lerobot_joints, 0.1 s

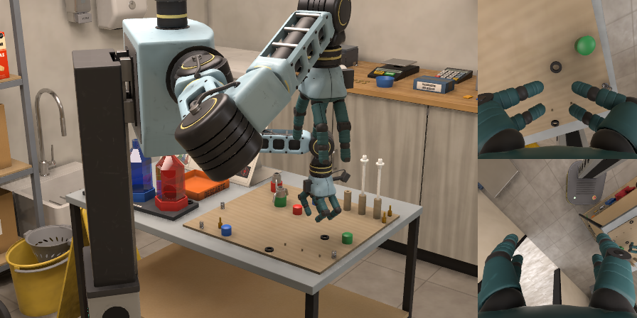R joints 108 104 -70 142 -62 115 134, 242 -341 484, 0 0 -100, 0 100 0, 112, tips 19 -66 131, 19 66 131, -19 66 131, -19 -66 131. L joints 17 18 -24 80 23 -89 120, 463 220 68, 0 0 -100, 19 -98 0, 33, tips 19 25 110, 19 -25 109, -19 -24 110, -19 24 109. Torso joints 859. Base. Camera -155 -1362 839, 23 92 -33, 97 -25 -1
{"right_j1.pos": 107.6, "right_j2.pos": 104.0, "right_j3.pos": -70.2, "right_j4.pos": 142.2, "right_j5.pos": -61.7, "right_j6.pos": 115.2, "right_j7.pos": 133.9, "right_grip.pos": 100, "right_thumb_x.pos": 18.6, "right_thumb_y.pos": -65.9, "right_thumb_z.pos": 131.1, "right_index_x.pos": 18.6, "right_index_y.pos": 65.7, "right_index_z.pos": 131.2, "right_middle_x.pos": -18.6, "right_middle_y.pos": 65.7, "right_middle_z.pos": 131.2, "right_ring_x.pos": -18.6, "right_ring_y.pos": -65.7, "right_ring_z.pos": 131.2, "left_j1.pos": 17.1, "left_j2.pos": 18.2, "left_j3.pos": -24.5, "left_j4.pos": 79.5, "left_j5.pos": 23.2, "left_j6.pos": -88.6, "left_j7.pos": 120.0, "left_grip.pos": 30, "left_thumb_x.pos": 18.6, "left_thumb_y.pos": 24.9, "left_thumb_z.pos": 109.5, "left_index_x.pos": 18.6, "left_index_y.pos": -24.6, "left_index_z.pos": 109.5, "left_middle_x.pos": -18.6, "left_middle_y.pos": -24.4, "left_middle_z.pos": 109.5, "left_ring_x.pos": -18.6, "left_ring_y.pos": 24.2, "left_ring_z.pos": 109.0, "t1.pos": 858.5, "forward.pos": 0.0, "left.pos": 0.0, "turn_left.pos": 0.0}

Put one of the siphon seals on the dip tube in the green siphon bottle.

{"right_j1.pos": 107.6, "right_j2.pos": 104.0, "right_j3.pos": -70.2, "right_j4.pos": 142.2, "right_j5.pos": -61.7, "right_j6.pos": 115.2, "right_j7.pos": 133.9, "right_grip.pos": 100, "right_thumb_x.pos": 18.6, "right_thumb_y.pos": -65.8, "right_thumb_z.pos": 131.2, "right_index_x.pos": 18.6, "right_index_y.pos": 65.7, "right_index_z.pos": 131.2, "right_middle_x.pos": -18.6, "right_middle_y.pos": 65.7, "right_middle_z.pos": 131.2, "right_ring_x.pos": -18.6, "right_ring_y.pos": -65.7, "right_ring_z.pos": 131.2, "left_j1.pos": 17.3, "left_j2.pos": 17.6, "left_j3.pos": -24.8, "left_j4.pos": 77.0, "left_j5.pos": 22.9, "left_j6.pos": -86.5, "left_j7.pos": 119.5, "left_grip.pos": 30, "left_thumb_x.pos": 18.6, "left_thumb_y.pos": 25.0, "left_thumb_z.pos": 109.6, "left_index_x.pos": 18.6, "left_index_y.pos": -24.3, "left_index_z.pos": 109.0, "left_middle_x.pos": -18.6, "left_middle_y.pos": -24.7, "left_middle_z.pos": 109.6, "left_ring_x.pos": -18.6, "left_ring_y.pos": 24.5, "left_ring_z.pos": 109.1, "t1.pos": 858.5, "forward.pos": 0.1, "left.pos": 0.2, "turn_left.pos": 0.0}
